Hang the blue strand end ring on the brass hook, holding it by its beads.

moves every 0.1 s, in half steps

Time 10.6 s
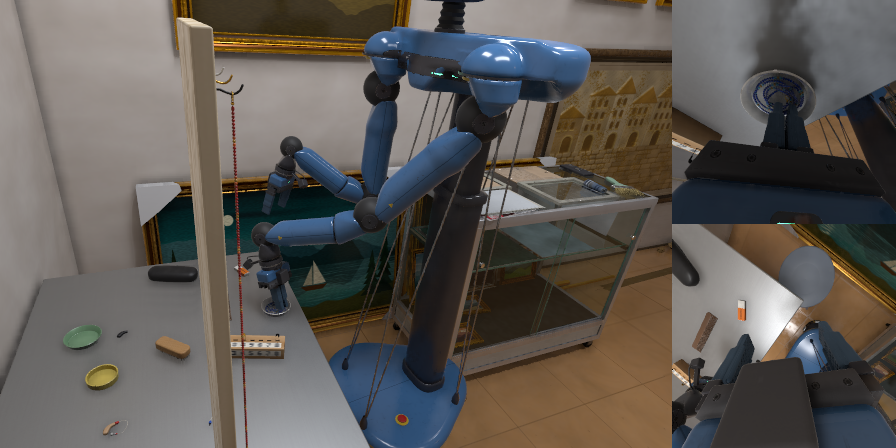C526 R456657598475597499541512590094e540640601 L473702517525595482559500581007e533619514

L501504498
hold
hold
L503504500498500499503
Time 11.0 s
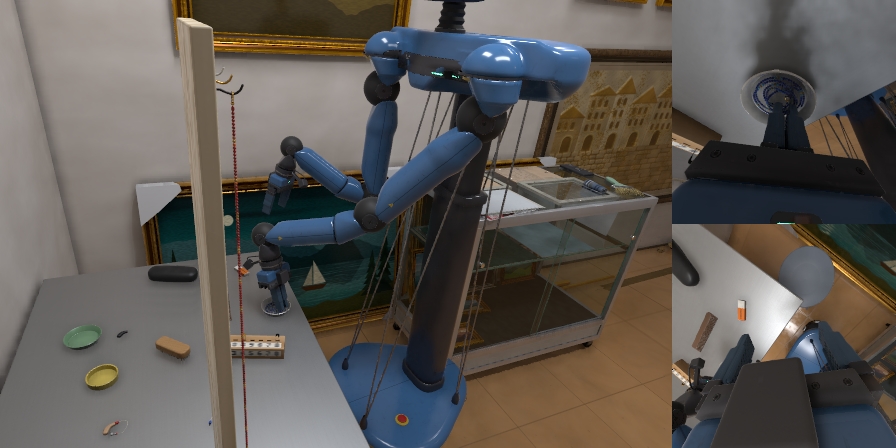C526 R456657599475597499541512590094e540640601 L473702516525595482559500581007e533619514

L503504500498500499503
L501506498500500500503
L503506500500500500496
L503504500
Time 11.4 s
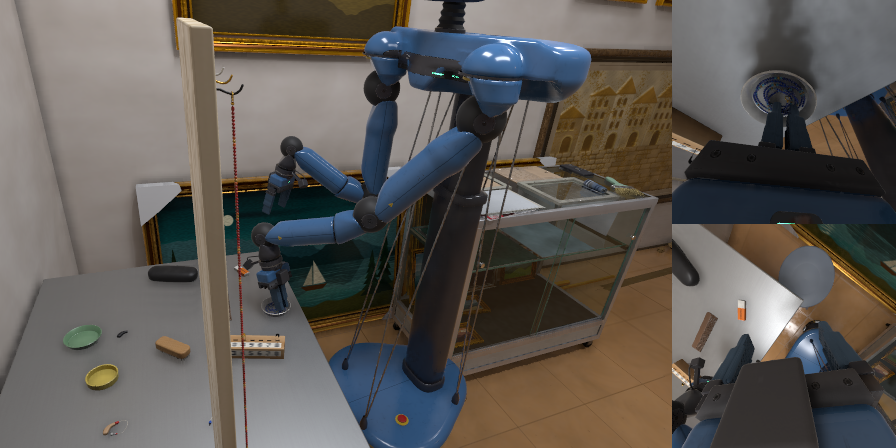C526 R456657598475597499541512590094e540640601 L473702516525595482559500581010e532619514

R498500499
hold
hold
L501506498
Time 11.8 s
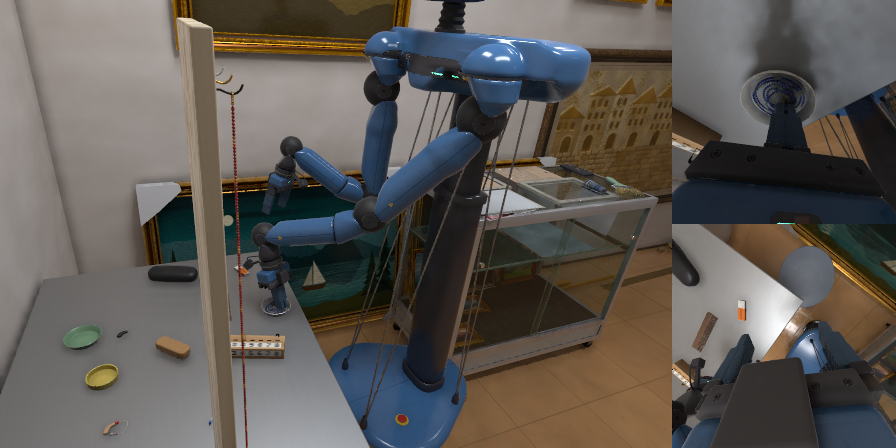C526 R456658598475597499541512590094e540640601 L473702517525595482559500581003e533619515

hold
hold
hold
L503500500
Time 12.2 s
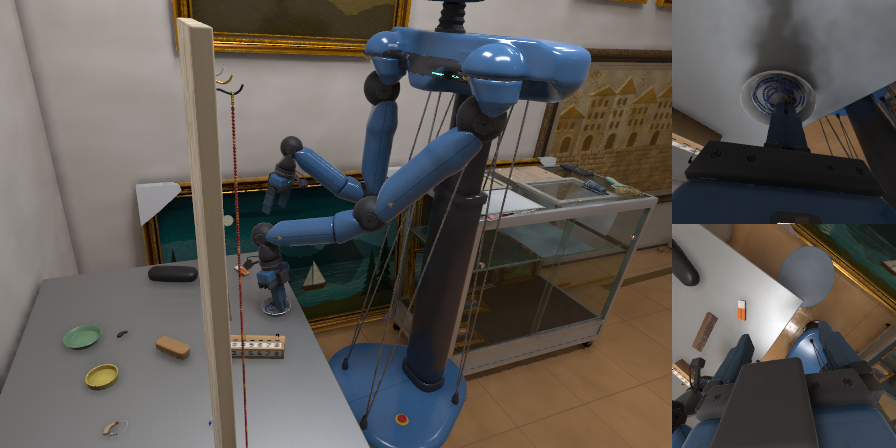C526 R456657598475597499541512590094e540640601 L473702517525595482559500581003e532619515

L503496500
L501484498
L501472498
L503470500
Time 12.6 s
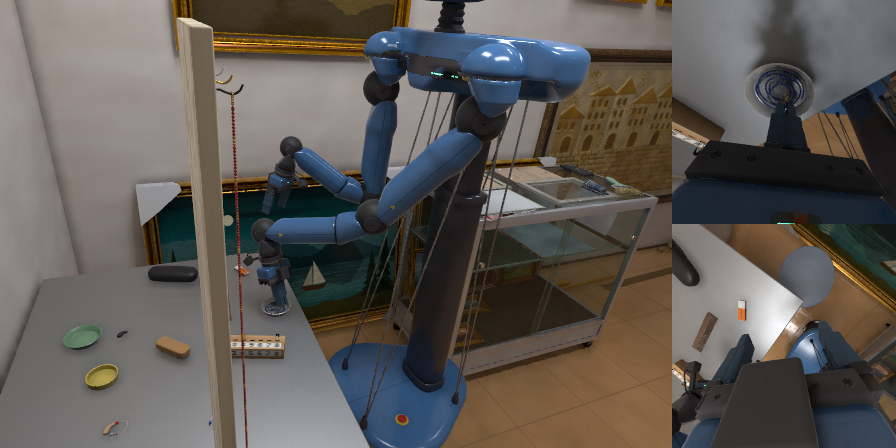C526 R456658598475597499541512590094e540640601 L473698516525595482559500581003e535621514

L502472501
L500478500
L500488500
L500494500
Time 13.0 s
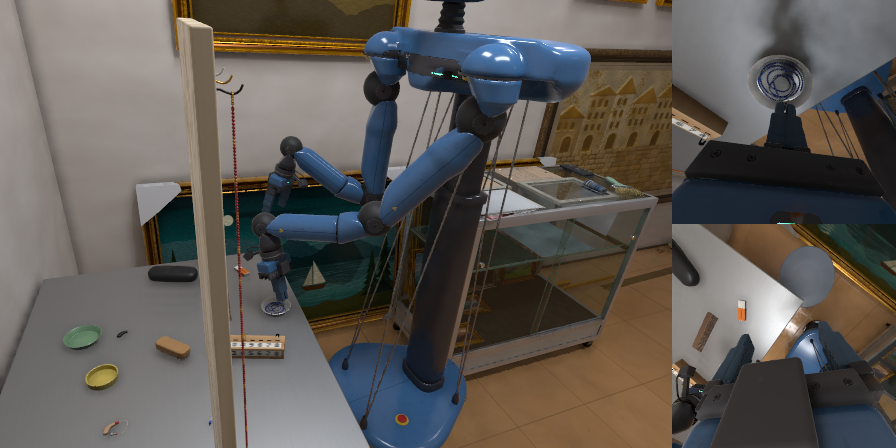C526 R456658598475597499541512590094e540640601 L473694516525595482559500581003e536622514

hold
hold
hold
hold
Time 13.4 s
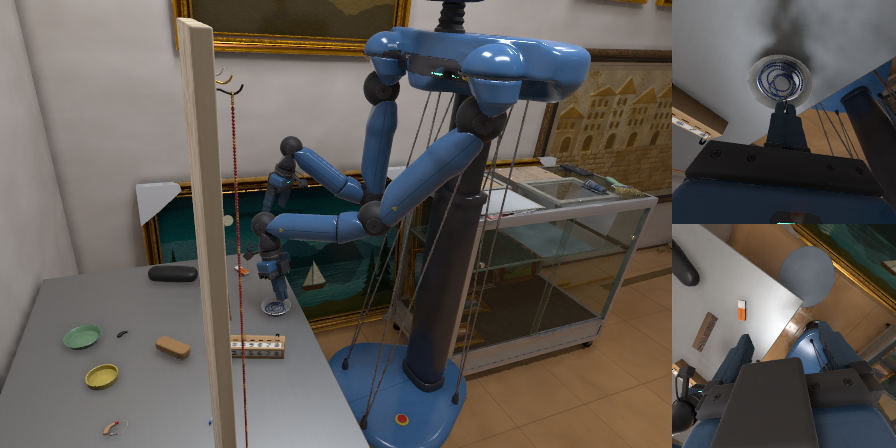C526 R456657598475597499541512590094e540640601 L473694516525595482559500581003e536622514

hold
hold
hold
hold
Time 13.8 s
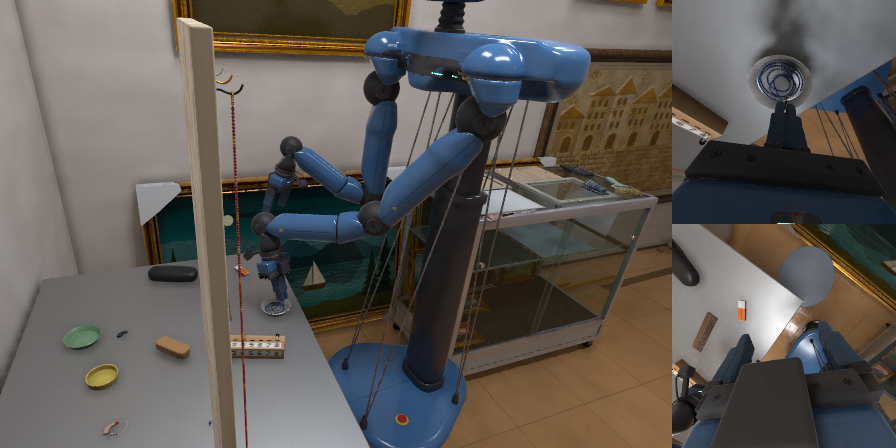C526 R456658598475597499541512590094e540640601 L473694516525595482559500581003e536622514

hold
hold
hold
hold
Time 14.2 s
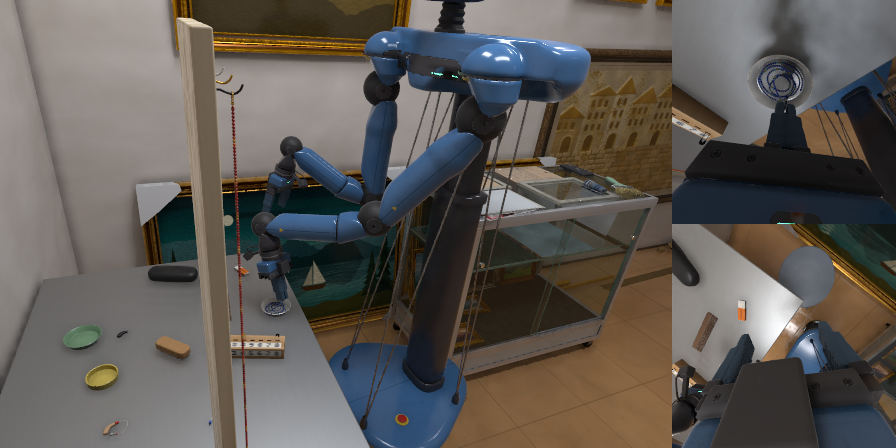C526 R456658598475597499541512590094e540640601 L473694516525595482559500581003e536622514

hold
hold
hold
hold
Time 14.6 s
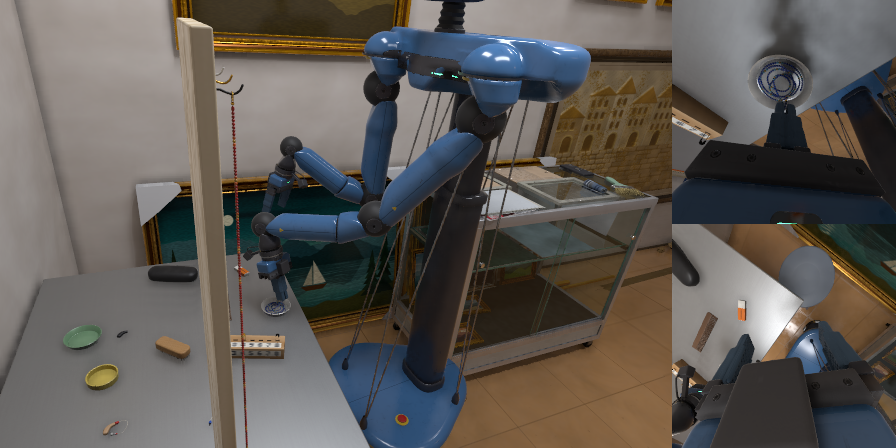C526 R456658598475597499541512590094e540640601 L473694516525595482559500581003e536622514

hold
L500488500503502497500
L498470499504504495500
L498446499507508495500
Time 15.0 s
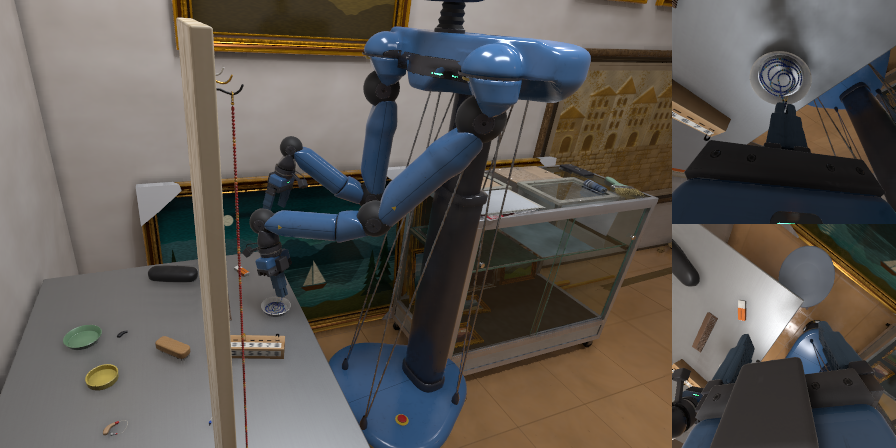C526 R456658598475597499541512590094e540640601 L473689516527595483561497579003e535621514

L500432497510510498500
L500436497513512513500
L501446498513512531500
L503438497514516540500
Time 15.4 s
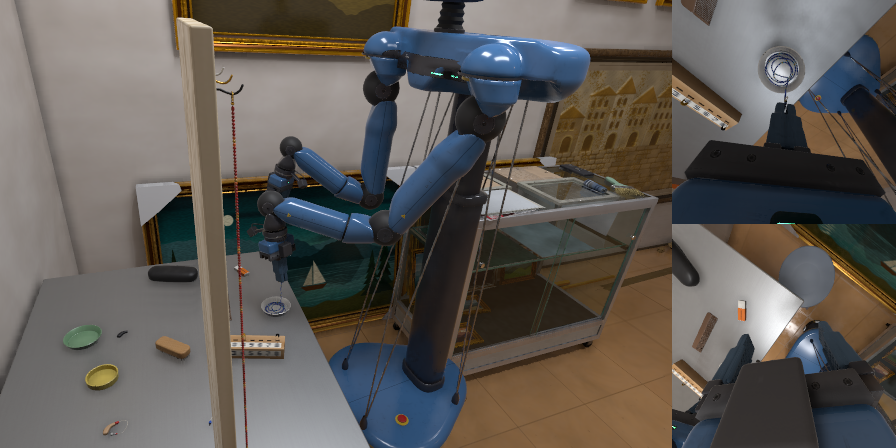C526 R456658598475597499541512590094e540640601 L473675516510599491569499573003e543627511

L503422497515520542500
L500410497513522541500
L497404497512526540500
L496404499509526540500
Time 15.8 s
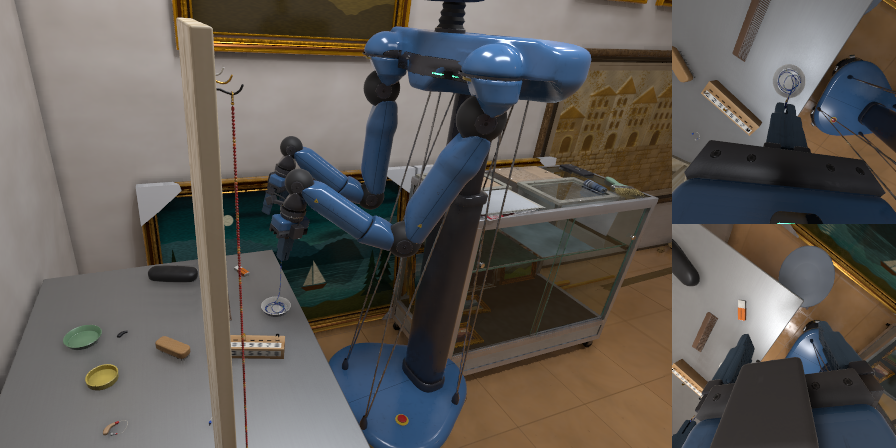C526 R456657598475597499541512590094e540640601 L473655515478597502579517560003e556633508

L494404498507524542500
L494402498503526544500
L496400499501526544500
L496396499498524544500
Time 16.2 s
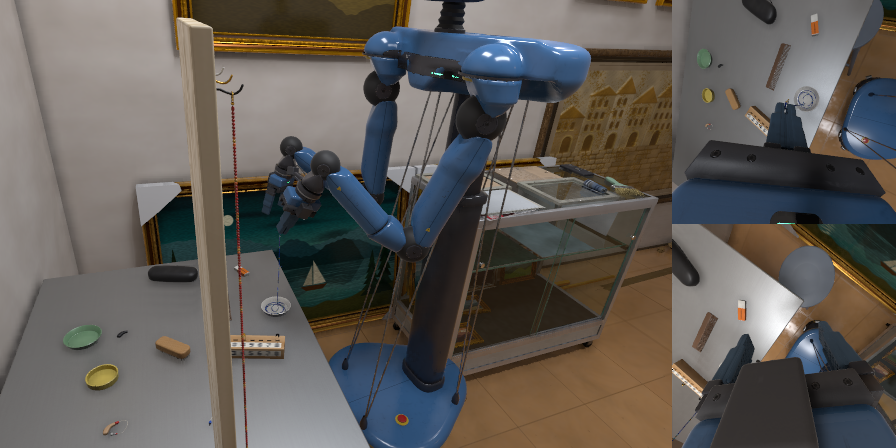C526 R456658598475597499541512590094e540640601 L472633515449585512579542545003e561635506

L494394498493524543500
L493390499491526544500
L493386499491524544500
L493386499489522542500
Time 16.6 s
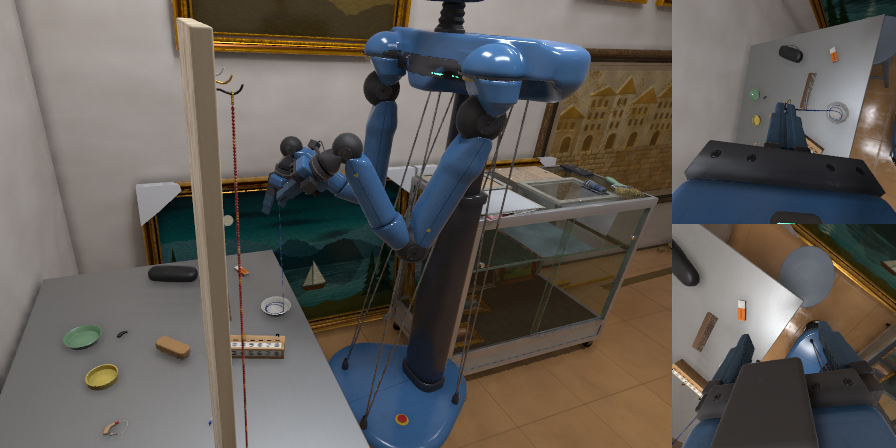C526 R456658598475597499541512590094e540640601 L470608515426565518567569527003e561635505

L493386499485522542500
L494384501483528537500
L494386501482534532500
L493388499482534529500
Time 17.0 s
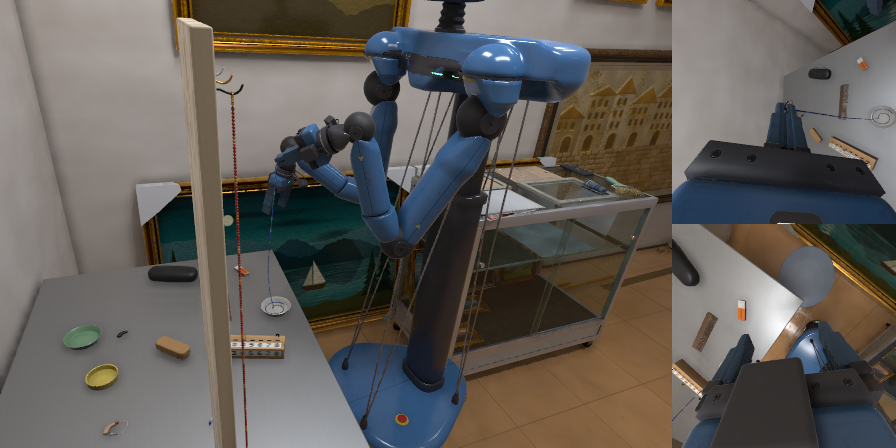C526 R456657598475597499541512590094e540640601 L469582515416546530549587503003e550631501

L493388499481532531500
L496390502480528535500
L499390502479524539500
L498388499479518542500
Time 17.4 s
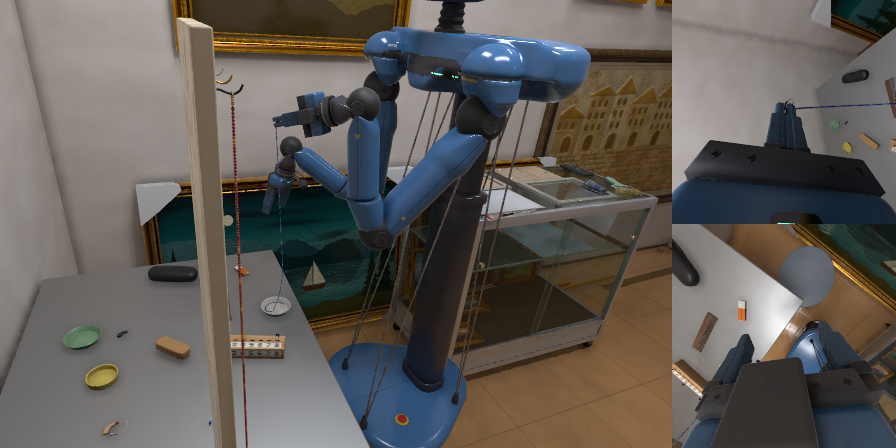C526 R456658598475597499541512590094e540640601 L468557515413527541521596481003e535621494

L500388497479512542500
L502390494478506544500
L503392487477502545500
L505398478476498542500
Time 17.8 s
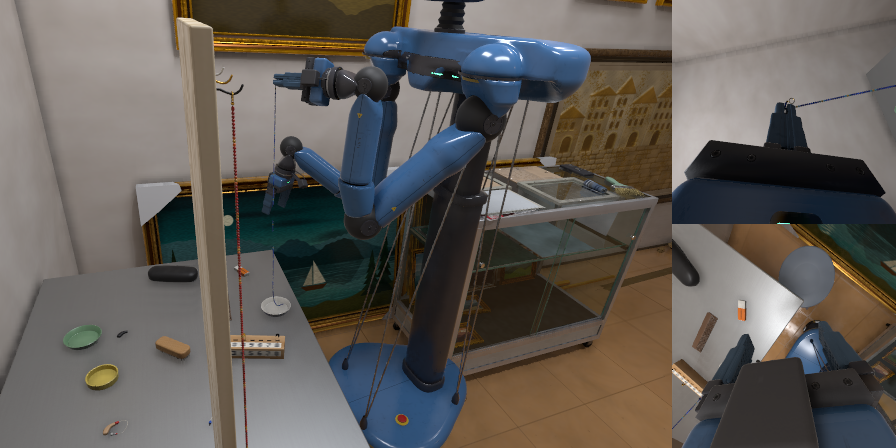C526 R456658598475597499541512590094e540640601 L469533513409505542488592464003e525611489

L508404468475492541500
L512414453473486540500
L515424440471480536500
L516440423471476530500
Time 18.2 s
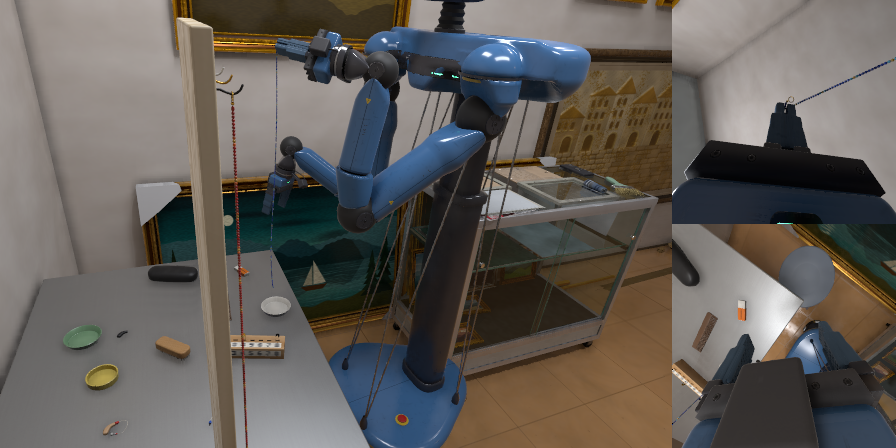C526 R456658598475597499541512590094e540640601 L471515501406486532469576442003e521603482

L517454408469472526500
L521468394468468521500
L521478384470466515500
L522486374479468507500
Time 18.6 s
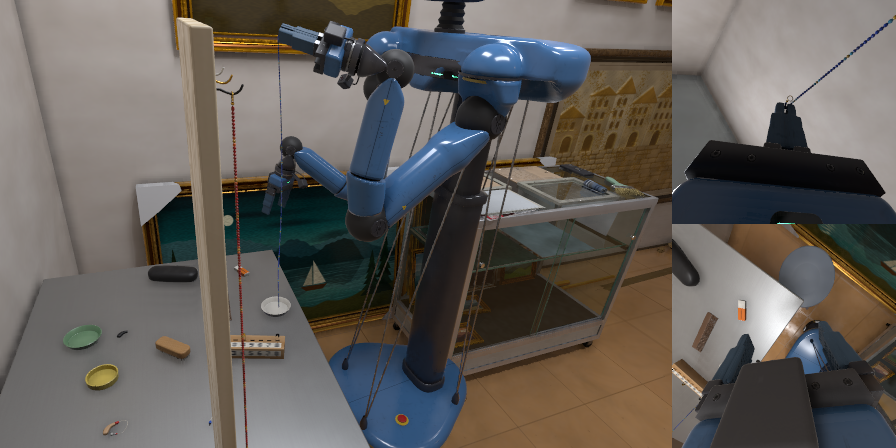C526 R456658598475597499541512590094e540640601 L475508476403478513477556420003e525601467

L521494365490472500500
L520498360501474496500
L519500359506478492500
L519500361511480493500
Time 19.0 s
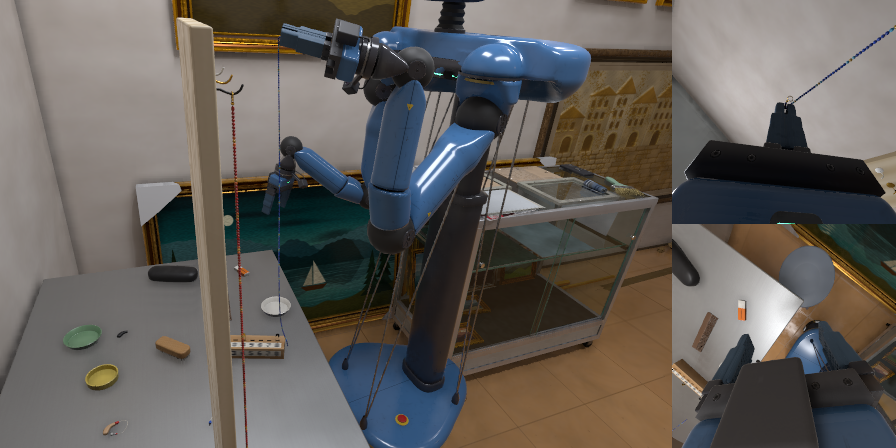C526 R456658598475597499541512590094e540640601 L479508445402482495494557418003e536598451

L519500361513482493500
L519500361515484491500
L519500361517484491500
L518500366521486493500
